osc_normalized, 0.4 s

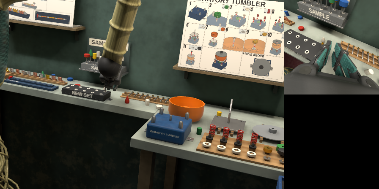R 609 -45 75, 40 74 -54, 85 -52 -9, 13. Camera -31 -1448 520, 47 83 -30, 88 -47 8

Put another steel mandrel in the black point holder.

[0.162, 0.022, -0.035, -0.364, 0.252, -0.092, 0.77]
